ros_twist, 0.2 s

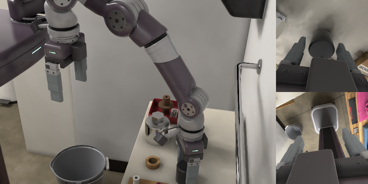R 287 12 318, 0 0 -100, 0 -100 0, 94. L 562 143 42, 0 0 -100, 56 -83 0, 76. Camera 731 -605 758, -34 78 -52, 92 40 1

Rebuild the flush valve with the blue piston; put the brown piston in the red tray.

right_twist: {linear: {x: 0.000, y: 0.000, z: 0.000}, angular: {x: 0.00, y: 0.00, z: 0.00}}
right_gripper: {position: 0.094}
left_twist: {linear: {x: -0.004, y: -0.002, z: -0.001}, angular: {x: 0.00, y: 0.00, z: 0.00}}
left_gripper: {position: 0.051}
